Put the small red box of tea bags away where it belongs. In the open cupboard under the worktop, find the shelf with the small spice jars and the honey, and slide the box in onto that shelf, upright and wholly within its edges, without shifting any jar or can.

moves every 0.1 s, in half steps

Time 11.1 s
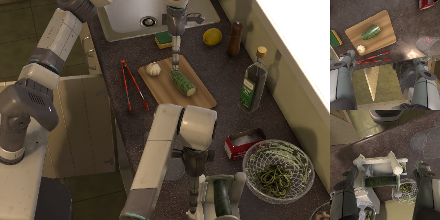C552 R528780411500600500499500600126t500425646i512574647m488574647e480739328 L519773525500600500501500400126t500575645i512426647m488426647e441756557

R498498497 L498496497
R498500497 L498498497
R499500498e503496505 L499500498e502492499
R499500498e499488506 L499500498e497482500
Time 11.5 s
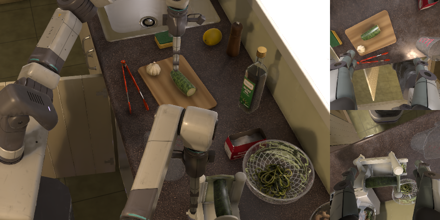C552 R529781411500600500499500600126t500425646i512574647m488574647e480739328 L519773525500600500501500400126t500575645i512426647m488426647e441756557

Re496480505 Le493472500
Re498480504 Le493470500
Re493472505 Le492464499
Re495474506 Le492464499
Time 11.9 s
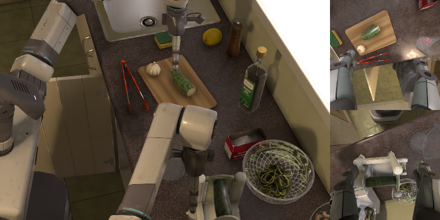C552 R528781411500600500499500600126t500425646i512574647m488574647e478733328 L519773525500600500501500400126t500575645i512426647m488426647e438749558

Re496476505 Le492466499
R499498498e495474506 L499498498e492464499
R498496497e496476505 Le494468499
Re499484506 L496496498e500476497
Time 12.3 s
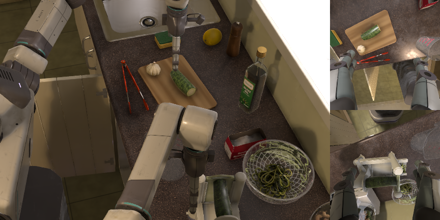C552 R528780411500600500498500600126t500425646i512574647m488574647e477727329 L519773525500600500501500400126t500575645i512426647m488426647e435742558

R498494497e499486506 L498494497e499480498
L498498497e505490497
hold
hold
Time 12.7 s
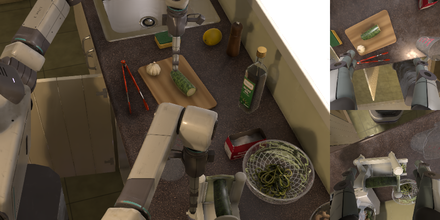C552 R528781411500600500499500600126t500425646i512574647m488574647e477725329 L519773525500600500501500400126t500575645i512426647m488426647e434739558

hold
R496494498
hold
L498496497
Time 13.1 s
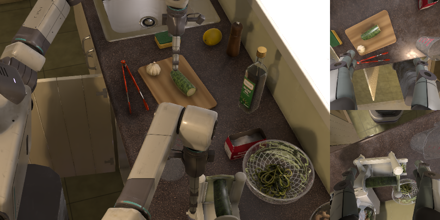C552 R528781411500600500499500600126t500425646i512574647m488574647e476725329 L519773525500600500501500400126t500575645i512426647m488426647e434740558

L501498494502500499500
L504502492504502499500
L508506487508502497500e515502494
L515512482509502496500e524510493
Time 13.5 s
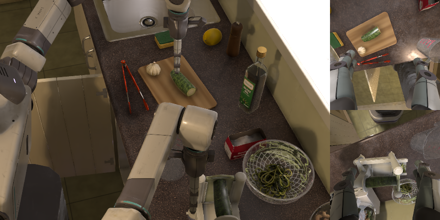C552 R528781411500600500499500600126t500425646i512574647m488574647e476725329 L521774523501600504500504400126t500575645i512426647m488426647e436739557

L518516477511504495500e526508492
L522520472511504492500e527508490
L526522467513506491500e534514489
L529528462513506491500e538522488
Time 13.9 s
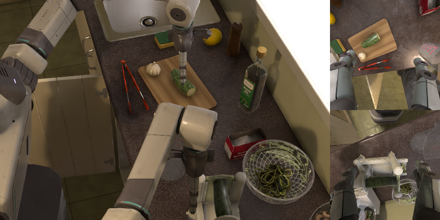C552 R528781411500600500499500600126t500425646i512574647m488574647e477725329 L526780518507599512497512401126t500575645i512426647m488426647e441742556

L533530457514506488500e540524487
L534534451514508485500e541528486
Re505504507 L536534447512508482500e542534483
L537534442509508481500e543540482
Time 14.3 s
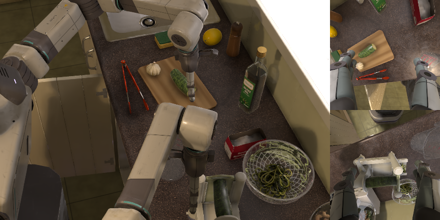C552 R528781411500600500499500600126t500425646i512574647m488574647e477725329 L535788508519596520494522403126t500575645i512426647m488426647e449748552

L536534440505508479500e542544480
L534534437504508478500e537554483
L534532437501506477500e538554478
L532532438498506477500e534560479
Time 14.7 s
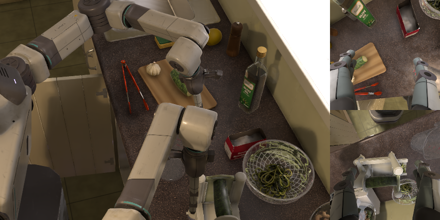C552 R528780411500600500499500600126t500425646i512574647m488574647e477725329 L543796494534592520493524403126t500575645i512426647m488426647e457759549

L531524439495504476500e528562480
L526526443493502476500e522570482
L524520447490500475500e518570480
L521516453488498476500e512570479
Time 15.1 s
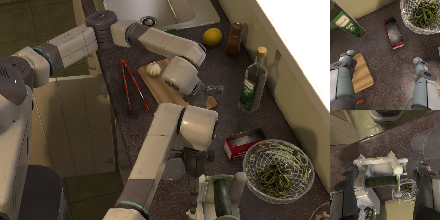C552 R528780411500600500499500600126t500425646i512574647m488574647e477725329 L549801483550586514495519402126t500575645i512426647m488426647e461772545

L520512462489496478500e506564484
L518510470488494479500e503562483
L515508477487494482500e498560484
L513508484487494482500e496558483
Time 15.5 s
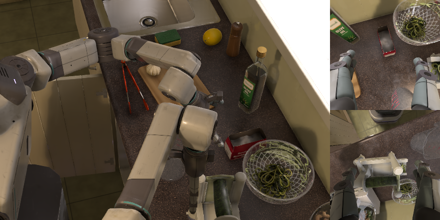C552 R528780411500600500499500600126t500425646i512574647m488574647e477725329 L553803477561579509502510400126t500575645i512426647m488426647e462785541

L509504491488492484500e494550487
L507504495491492487500e494544487
L506502498492492489500e494536487
L506500501494492492500e495528489
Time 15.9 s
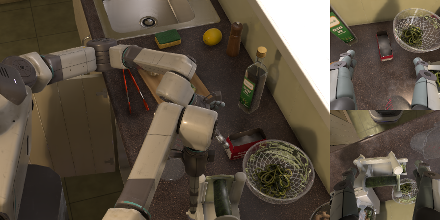C552 R528780411500600500499500600126t500425646i512574647m488574647e476725329 L555805476567574507508502400126t500575645i512426647m488426647e459795540

L503500500495494493500
L500498500497496495500e498516494
hold
L499498498
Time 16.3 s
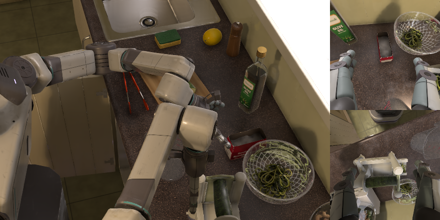C552 R528781411500600500499500600126t500425646i512574647m488574647e477725329 L556805477569572507511500401126t500575645i512426647m488426647e459798539

hold
hold
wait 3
L496494498
hold
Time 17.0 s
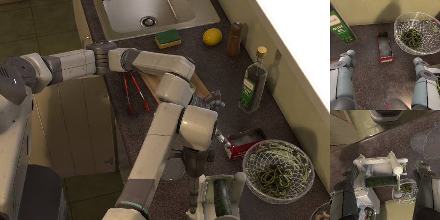C552 R528780411500600500499500600126t500425646i512574647m488574647e477725329 L556805477569572507511500401126t500575645i512426647m488426647e459798539

L496494498
hold
hold
L505512497500494500500t500498500i500502500m500502500
L510528497501490502500t500493500i500507500m500507500
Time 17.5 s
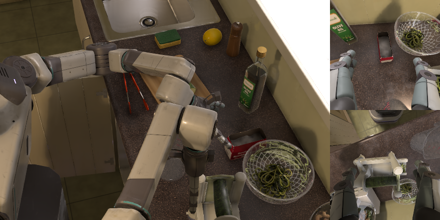C552 R528780411500600500499500600126t500425646i512574647m488574647e477725329 L557807476568572509513500401126t500574646i512427647m488427647e459798538

L515536497500488503500t500488500i500512500m500512500
L516534498500488503500t500489500i500511500m500511500
L517536500500490503500t500491500i500511500m500511500
L517536500501492502500t500493500i500510500m500510500
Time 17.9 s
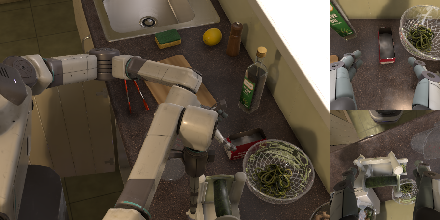C552 R528780411500600500499500600126t500425646i512574647m488574647e477725329 L561815477566574514521500402102t500560646i512442647m488442647e461801535

L518532502500494500500t500495500i500504500m500504500
L521530505t500495500i500504500m500504500
L523530505t500497501i500506500m500506500
L525530507500500500500t500503500i500501500m500501500
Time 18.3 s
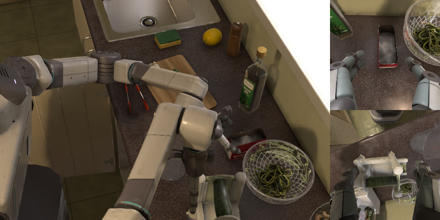C552 R528780411500600500499500600126t500425646i512574647m488574647e477725329 L566823478565574516523500403090t500555646i512448647m488448647e461803533

L525528507t500499500i500500499m500500499
L525528507t500489500i500508500m500508500
L523526505t500498499i500499500m500499500
L523524505t500500499i500498500m500498500
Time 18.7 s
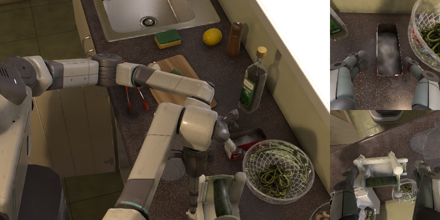C552 R528780411500600500499500600126t500425646i512574647m488574647e477725329 L572830479565574516523500403084t500551646i512450647m488450647e462804531

L521520505t500504499
L515514504
L506506501
L500500500
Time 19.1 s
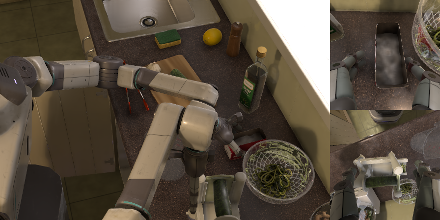C552 R528780411500600500499500600126t500425646i512574647m488574647e477725329 L575833480565574516523500403090t500554645i512447646m488447646e463805529

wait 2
Lt500492500i500505500m500505500
hold
Li500505500m500505500
Lt500499500i500505500m500505500
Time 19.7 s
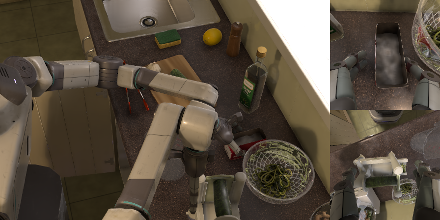C552 R528780411500600500499500600126t500425646i512574647m488574647e477725329 L575833480565574516523500403078t500547645i512452646m488452646e463805529

Li500505500m500505500
Lt500499500i500505500m500505500
Lt500498500i500505500m500505500
Lt500497500i500505500m500505500
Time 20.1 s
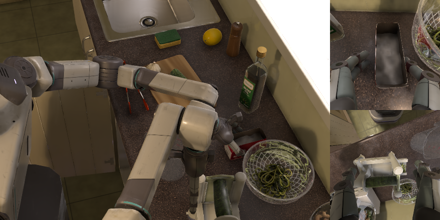C552 R528780411500600500499500600126t500425646i512574647m488574647e477725329 L575833480565574516523500403073t500547645i512457646m488457646e463805529

Lt500496500i500505500m500505500
Lt500501500i500505500m500505500
Li500505500m500505500
Li500505500m500505500
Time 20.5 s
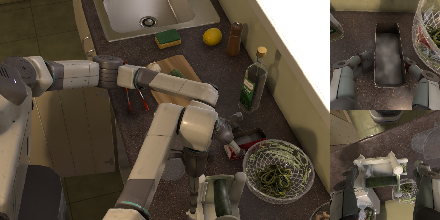C552 R528780411500600500499500600126t500425646i512574647m488574647e477725329 L575833480565574516523500403066t500546645i512463646m488463646e463805529

Li500505500m500505500
Li500505500m500505500
Li500505500m500505500
Li500505500m500505500
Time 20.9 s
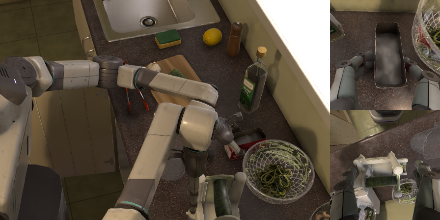C552 R528780411500600500499500600126t500425646i512574647m488574647e477725329 L575833480565574516523500403062t500547645i512468647m488468647e463805529

Li500505500m500505500
Li500499500m500505500
Li500499500m500505500
Lt500499500i500501500m500501500
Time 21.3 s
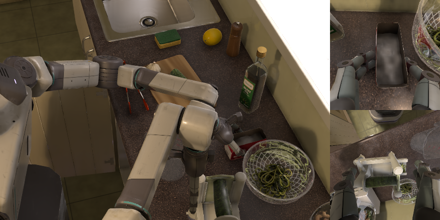C552 R528780411500600500499500600126t500425646i512574647m488574647e477725329 L575833480565574516523500403059t500548645i512469647m488473647e463805529

Lt500493500i500506499m500504499
Lt500486499i500510498m500508498
Lt500482498i500512497m500511497
Lm500512497
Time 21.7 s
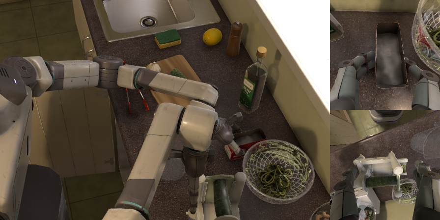C552 R528780411500600500499500600126t500425646i512574647m488574647e477725329 L575833480565574516523500403054t500544645i512472646m488473646e463805529

L497490500t500483498i500513497m500514496
L496478501
L492464503e503496498
L489454505m500513497
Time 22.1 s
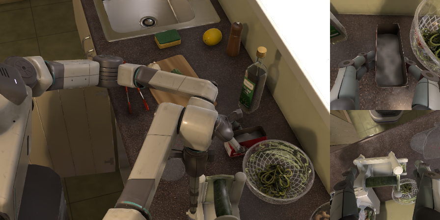C552 R529780411500600500499500600126t500425646i512574647m488574647e476725329 L574828481565574516523500403054t500544645i512473646m488474646e463804530

L488452504
L490456503
L493470500
hold
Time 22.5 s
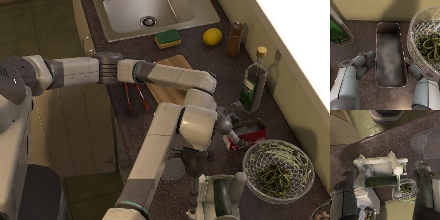C552 R528780411500600500499500600126t500425646i512574647m488574647e476725329 L572822482565574516523500403054t500544645i512473646m488474646e463802531

hold
hold
L489482508500508503500
L478466518499518506500
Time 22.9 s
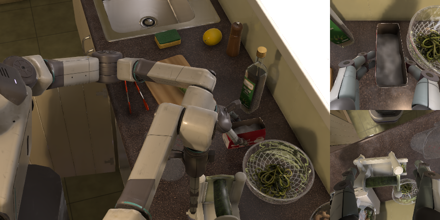C552 R529781411500600500499500600126t500425646i512574647m488574647e476725329 L571820483565575513519500402054t500544645i512473646m488474646e463801532

L462452522499528506500
L449444519500534503500
L438438509498536501500
L430436501500538500500
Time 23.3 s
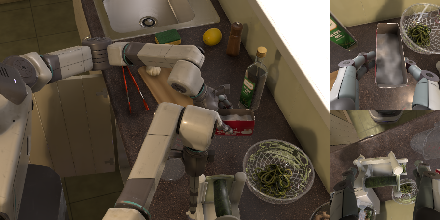C552 R528780411500600500499500600126t500425646i512574647m488574647e476725329 L560808486564577496495500400054t500544645i512473646m488474646e455797542

L425438491500538500500
L421436485500538497500
L416436478498538494500e455486534
L413438473497538492500
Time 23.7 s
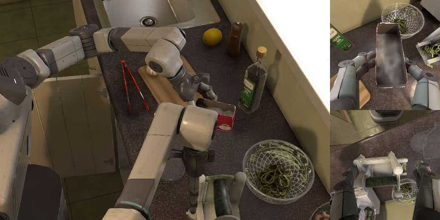C552 R528781411500600500499500600126t500425646i512574647m488574647e477725329 L543796483563575478467500405054t500544645i512473646m488474646e445792552

L410442470497538495500
L409444469497538495500
L412452469497538495500
L412462469497538495500
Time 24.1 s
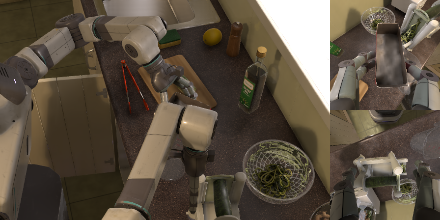C552 R528780411500600500499500600126t500425646i512574647m488574647e477725329 L525786477558572460443501418054t500544645i512473646m488474646e434787559

L414470468496538498500
L414478468497540500500
L416488468497540500500
L418498470500540500500e461494510
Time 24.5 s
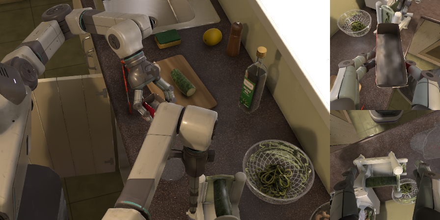C552 R528780411500600500499500600126t500425646i512574647m488574647e477725329 L507783470545570445422500437054t500544645i512473646m488474646e424782563

L419508469500538500500e467502506
L421518468501538502500e471510504
L424530468502538503500
L425538470502538503500
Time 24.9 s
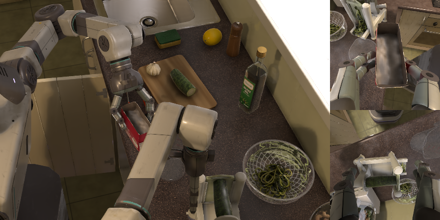C552 R528780411500600500499500600126t500425646i512574647m488574647e476725329 L490788464527572436408500462054t500544645i512473646m488474646e417783565

L420556471504536502500
L424568473503532500500
L431582475504528502500
L441588478504520502500
